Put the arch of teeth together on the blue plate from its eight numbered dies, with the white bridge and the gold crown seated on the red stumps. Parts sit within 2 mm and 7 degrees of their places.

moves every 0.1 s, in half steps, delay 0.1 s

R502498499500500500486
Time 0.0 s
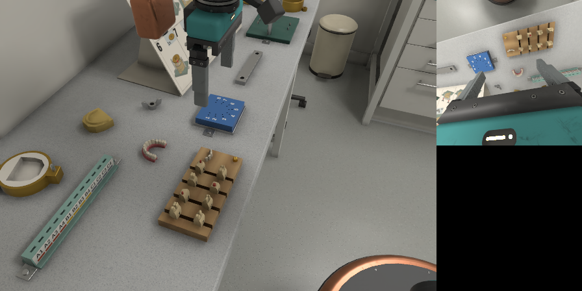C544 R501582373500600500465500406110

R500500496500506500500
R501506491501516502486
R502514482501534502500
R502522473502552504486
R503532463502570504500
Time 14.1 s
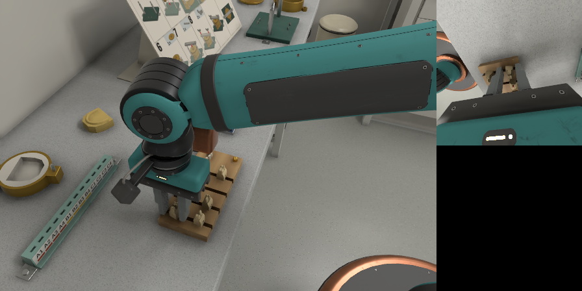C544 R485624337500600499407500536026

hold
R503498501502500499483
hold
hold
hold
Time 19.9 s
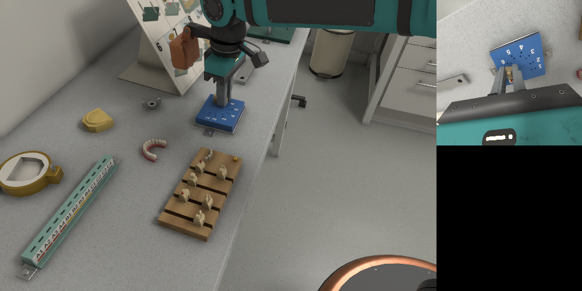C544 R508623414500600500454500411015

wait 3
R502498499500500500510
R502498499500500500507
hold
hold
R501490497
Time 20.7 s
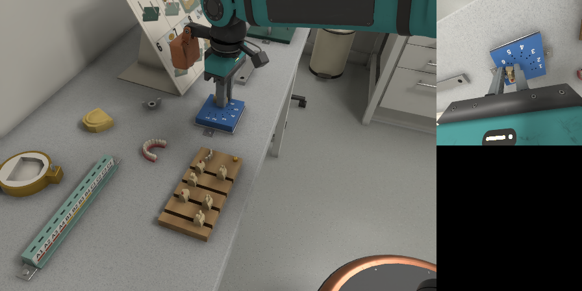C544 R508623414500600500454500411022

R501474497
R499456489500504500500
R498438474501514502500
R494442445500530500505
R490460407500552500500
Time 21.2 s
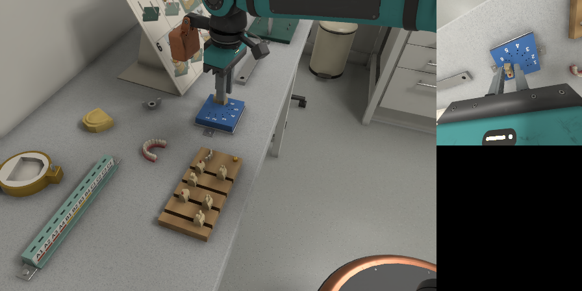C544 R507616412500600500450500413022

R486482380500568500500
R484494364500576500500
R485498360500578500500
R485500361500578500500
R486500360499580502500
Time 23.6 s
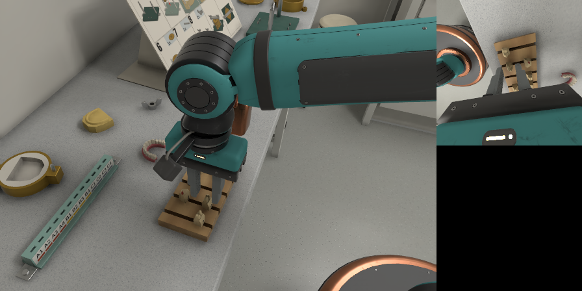C544 R498616341500600500407500536027

R502528499
R502538499
R502536499
R502526499
R502516499
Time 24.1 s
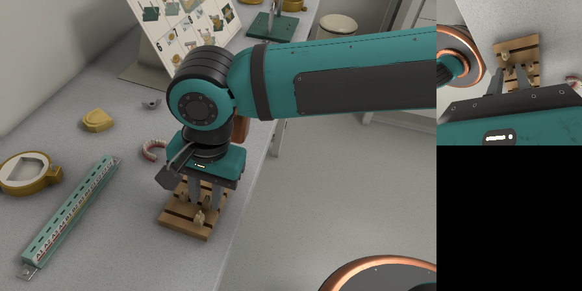C544 R498622341500600500407500536027

hold
hold
hold
R502498499500500500482
hold
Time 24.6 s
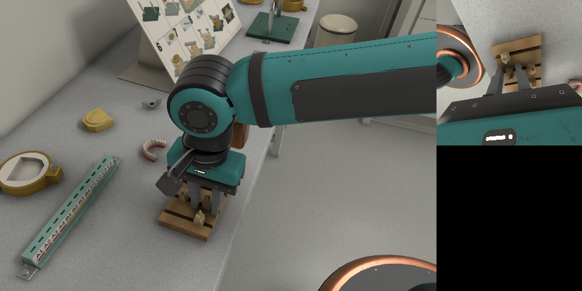C544 R498624341500600500407500536027

hold
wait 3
R503482501
R503464501
R502434506500498500500
R504420516500494500500
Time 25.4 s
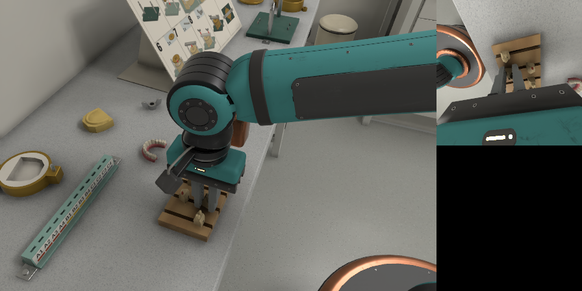C544 R498622341500600500407500536014

R511432556500476500500
R520458597500458500500
R527484633500444500500
R529494648502440499500
R531498651502438500500
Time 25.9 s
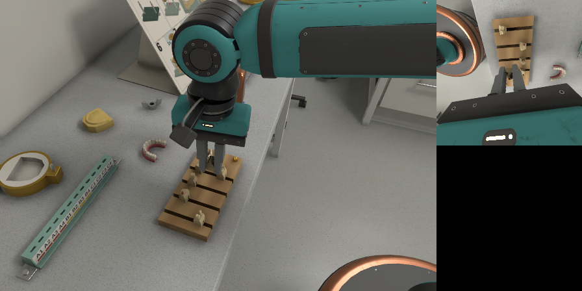C544 R501611354500600499402500517014

R531498652502436500500
R531500650502436500500
R529500650502436500500
R530500649502438500500
R528502644502440501500
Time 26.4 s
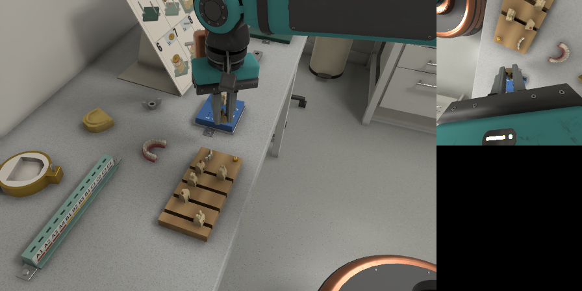C544 R507611386500600499404500472014

R524518622502448501500
R518534592502460501500
R513546552503476499500
R506546523
R504530505
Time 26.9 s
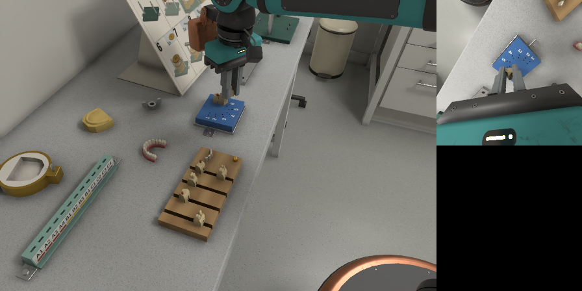C544 R511615410500600499420499440014

R501514498
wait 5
R500496497
hold
hold
hold
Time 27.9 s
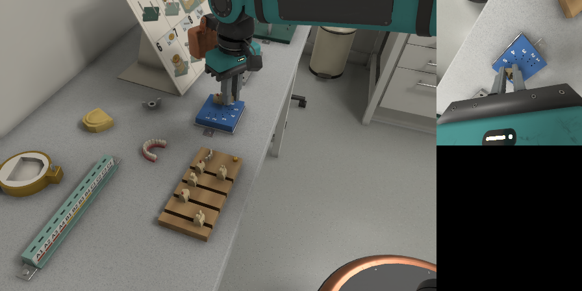C544 R511619411500600500420500439015

R498500499500502500500
R497502500
R498504499
R500506500
R501510498
R501510498
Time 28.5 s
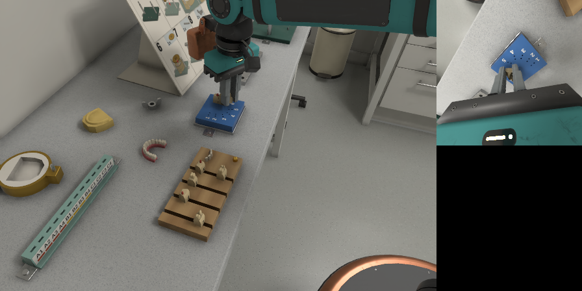C544 R511620411501600500420500440015

R501512498
R501508498
R501508498
R501504498
hold
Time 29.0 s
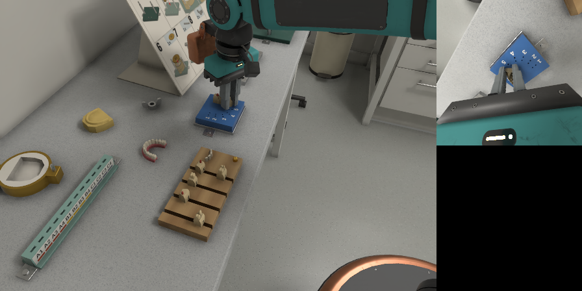C544 R511623411500600500420500440014

hold
R501502498500500500510
R501502498500500500507
hold
hold
R502488497
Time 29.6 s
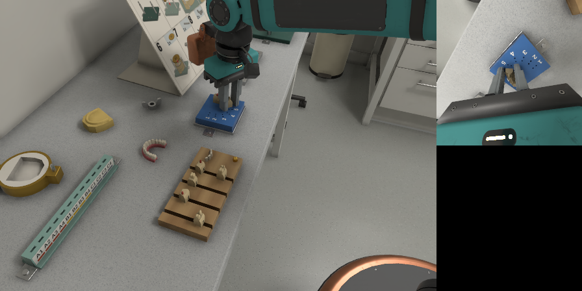C544 R511624411500600500420500440022

R502472497
R498452489500506500500
R493434472500514500500
R483438443500532500505
R472460407500552500500
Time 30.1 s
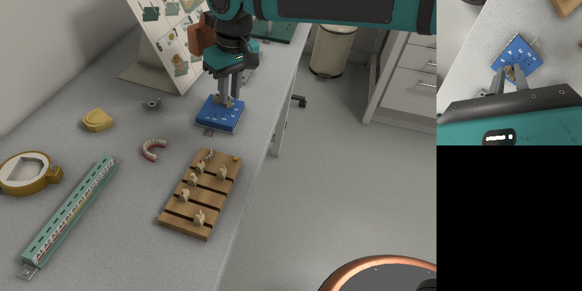C544 R510616409501600500417500444022

R463484379500570500500
R458498367500578500500
R456500362499580502500
R456500362499580502500
R458500369500576502500
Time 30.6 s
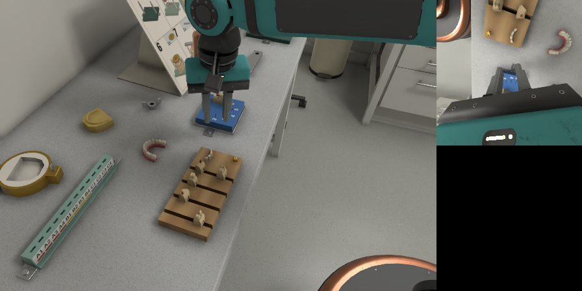C544 R502613384500600500400500492027

R463500379500570500500
R471508404498556500500
R481518434498538500500
R490522465498520501500
hold
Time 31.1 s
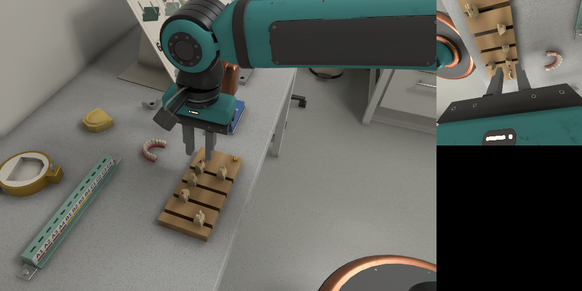C544 R495615363500600501406500534027

R500506496
hold
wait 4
R502498499500502500500
hold
hold
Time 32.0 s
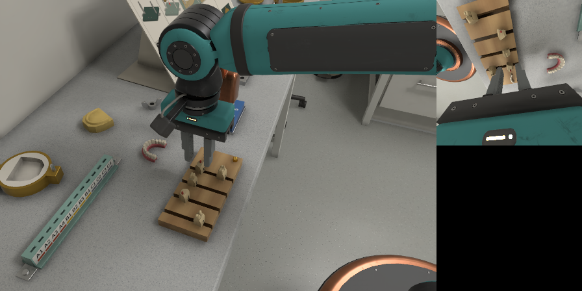C544 R495617361500600500407500536027

hold
R500512500
R500526500
R500536500
R502534499
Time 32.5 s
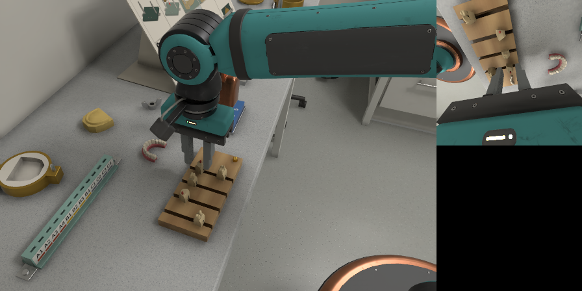C544 R494619362500600500407500537027

R502526499
R502516499
R502506499
hold
hold
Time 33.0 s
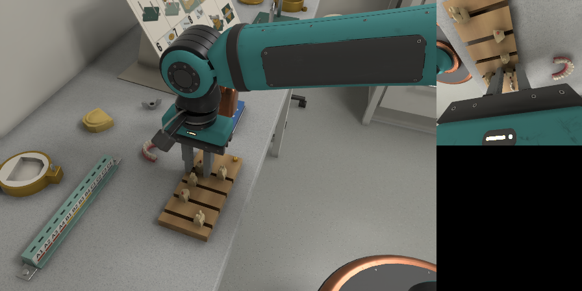C544 R495624362500600500407500537027

R502498499500502500482
hold
hold
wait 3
R502482499
R503464501
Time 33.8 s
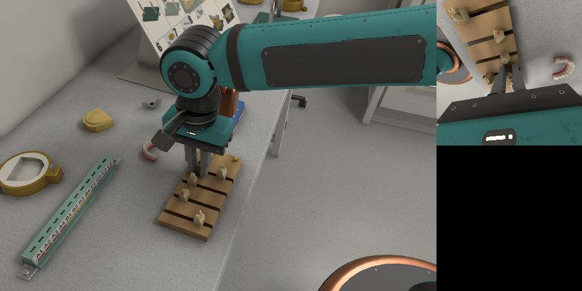C544 R495624362500600500407500537015

R504434505500498500500
R509418516500494500500
R522430556500484500500
R539458601500472500500
R552484636500464500500
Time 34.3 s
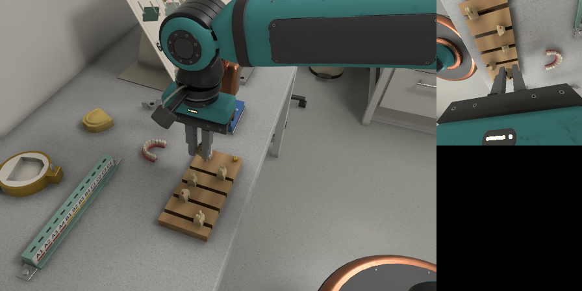C544 R496612364500600500406500534015

R558496650500460500500
R557498651502458500500
R556502646502460500500
R548518623502466500500
R538536592502474500500
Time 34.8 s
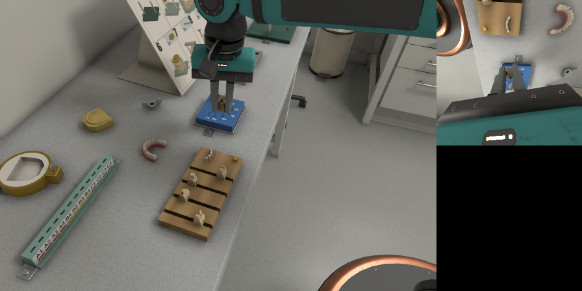C544 R506611394500600499400500507015

R521546554
R510546524
R504530504
hold
hold
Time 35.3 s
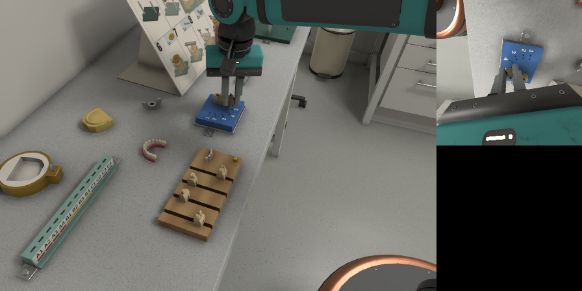C544 R511619407500600500400500495015

hold
hold
hold
hold
R500498496
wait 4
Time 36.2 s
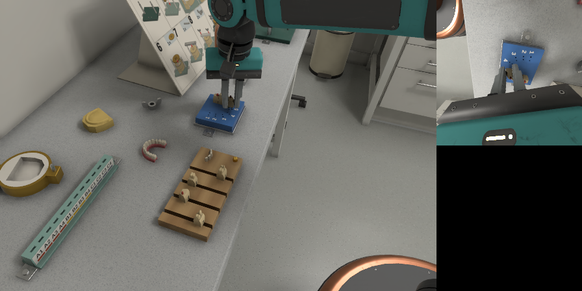C544 R511620406500600500400500495015

R502500500
R502502502500502500500
R502504502
R502506502
R502508500
R500510498
R500510498
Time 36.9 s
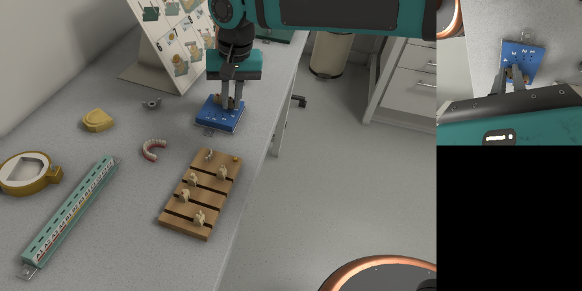C544 R511621407500600500400500496015

R500510498
R502510498
R502508498
hold
hold
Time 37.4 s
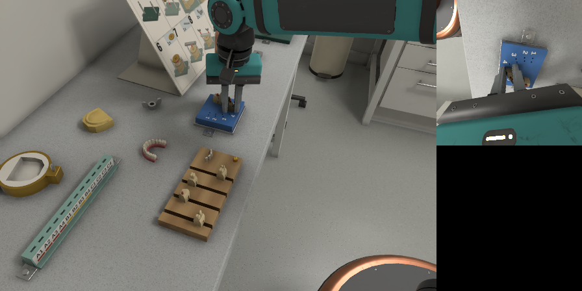C544 R511623407500600500400500496015

R502498498
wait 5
R500498498500500500510
R500498498500500500508
hold
hold
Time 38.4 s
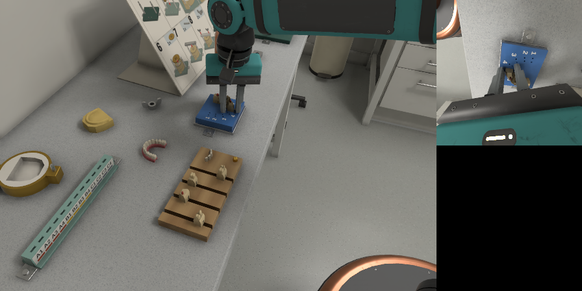C544 R511623407500600500400500496023

R502488498
R502472498
R497454486500502500500
R487440461500508500500
R473444425500514500504
R459460383502522500500
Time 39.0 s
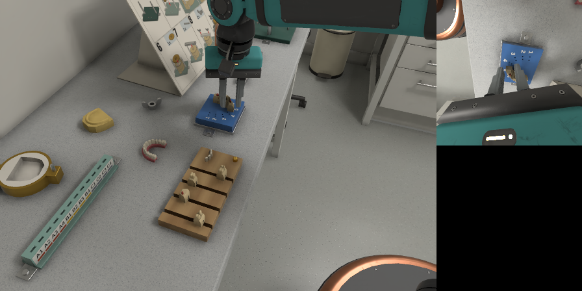C544 R510618405500600499400500497023

R448482352500528500500
R441496336500530500500
R438500332498532502500
R438502332498532502500
R443502337498530502500
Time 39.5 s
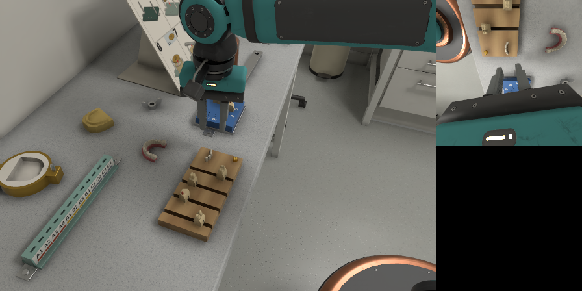C544 R500613377501600500401500516027

R447502350498528500500
R457506375498522501500
R469516413498516501500
R482522449498510501500
hold
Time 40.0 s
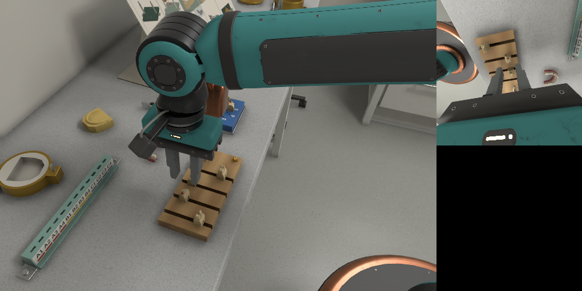C544 R489614347500600501406500535027

hold
hold
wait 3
R501498502
hold
hold
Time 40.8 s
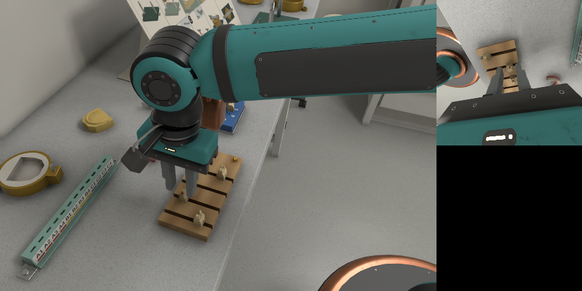C544 R488617344500600500407500537027

hold
R502512499
R503528501
R503538501
R504536500
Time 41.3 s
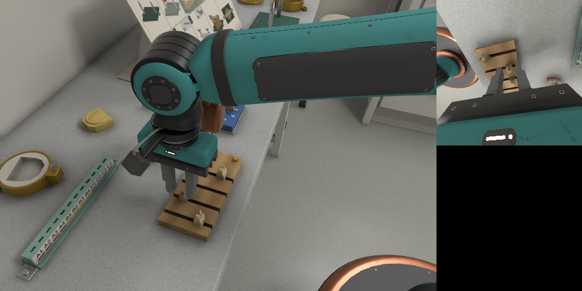C544 R488619345500600500407500537027

R502524499
R504514499
R502506499
hold
hold
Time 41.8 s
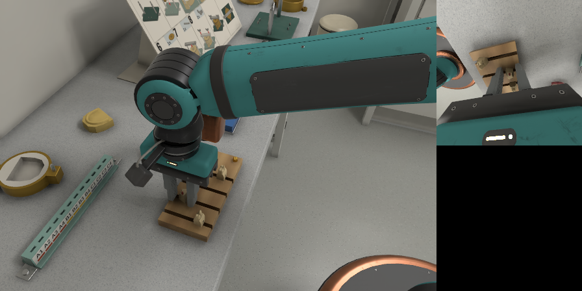C544 R488624345500600500407500537027

R502498499500500500482
hold
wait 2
R500498500500500500494
hold
hold
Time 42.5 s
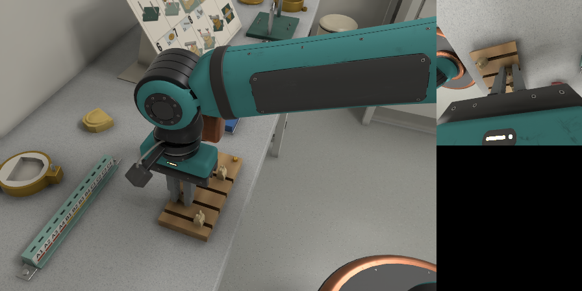C544 R488624345500600500407500537015

hold
hold
R502482499
R503464501
R504434505
R509420518500502500500
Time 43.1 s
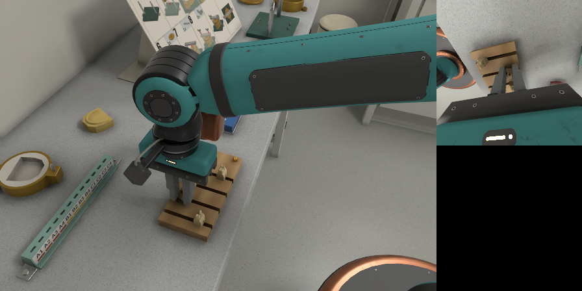C544 R488622345500600500407500537015

R523430558500510500500
R538458601500518500500
R550484637500524500500
R555496651500526500500
R556498655502528499500
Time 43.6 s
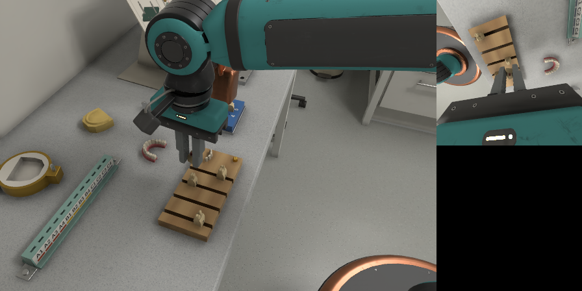C544 R493611358500600499410500544015

R557500656502528499500
R555500656502528499500
R554502649502526499500
R545516625502522499500
R535534594504518499500
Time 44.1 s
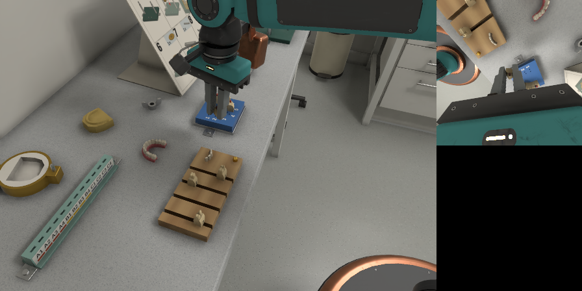C544 R504611391500600499421501561015

R521546553
R511546525
R504532504
R501516499500500500500
hold
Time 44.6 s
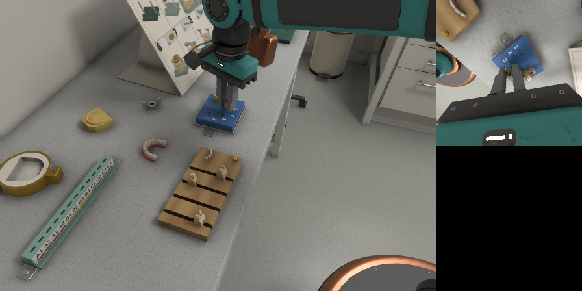C544 R509619404500600500426500567015

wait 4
R500496497
hold
hold
R501498499
R504500502
R504502502500502500500
R504504502
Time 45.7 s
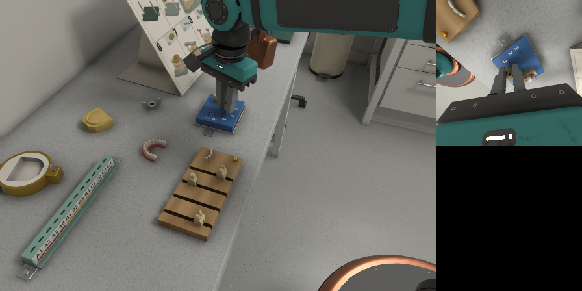C544 R508620403500600500426500567015

R501506499
R501510499
R501512499
R501512499
R501510499
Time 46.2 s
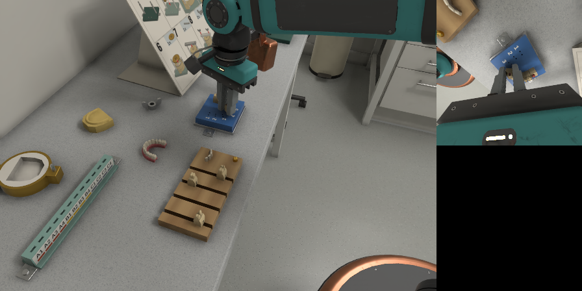C544 R509622404500600500427500568015

R501508499
hold
hold
R501498499
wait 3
R501498499500500500510
R501498499500500500508
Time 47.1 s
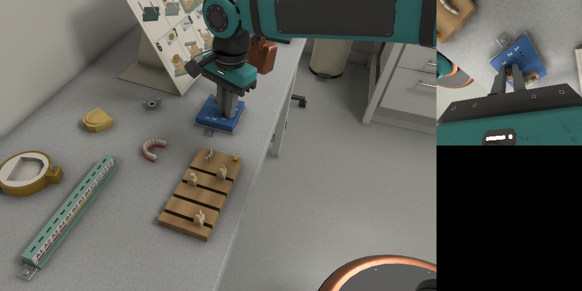C544 R509623404500600500427500568015

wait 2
R501496499
R500486497
R500472497
R498450483500498500500
R494434464500494500504
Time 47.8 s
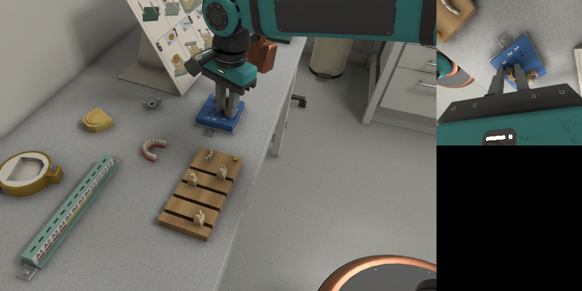C544 R509622404500600500427500568023

R486442423500488500500
R479464381500482500500
R473488351500478500500
R471498340500476500500
R470500336500476500500
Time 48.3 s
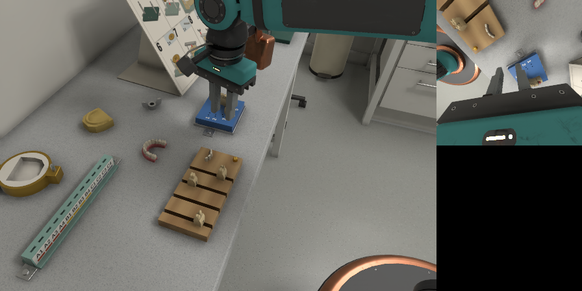C544 R505613387500600500421500561027

R471502336498476501500
R470502335498476501500
R470502337498476501500
R471500348498476501500
R476502364498478501500
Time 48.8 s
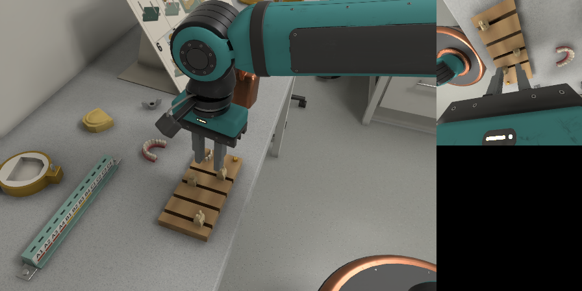C544 R499613353501600501411500546027

R483510400498484501500
R489520435
R495520467498496501500
hold
hold
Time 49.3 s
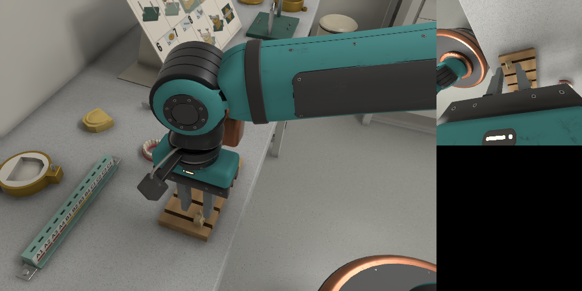C544 R495616333500600501407500536027

hold
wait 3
R503498503
hold
hold
hold
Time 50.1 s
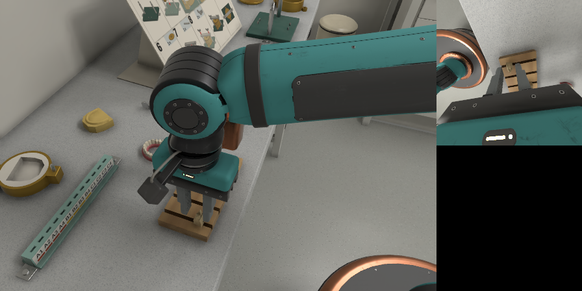C544 R495617333500600500407500536027

R502514499
R502528499
R502538499
R502536499
R502524499
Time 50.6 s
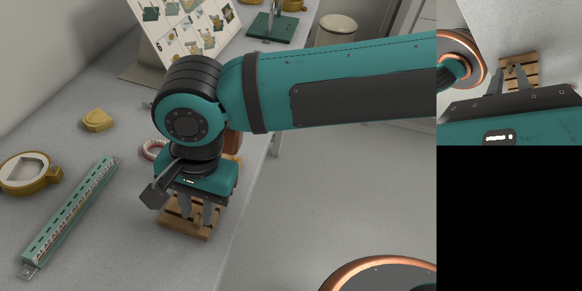C544 R495620333500600500407500536027

R502514499
R502506499
hold
hold
R503498501500500500481
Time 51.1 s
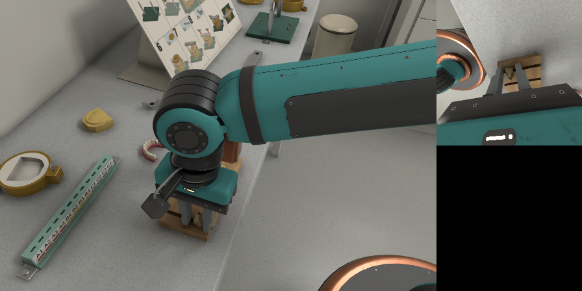C544 R495624333500600500407500536027

hold
hold
hold
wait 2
R502482499
R502464499
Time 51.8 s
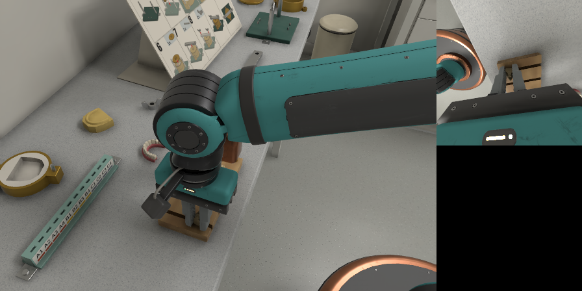C544 R495624333500600500407500536014

R502434506500502500500
R505420518500508500500
R509430557500522500500
R516458599500540500500
R519484634500552500500
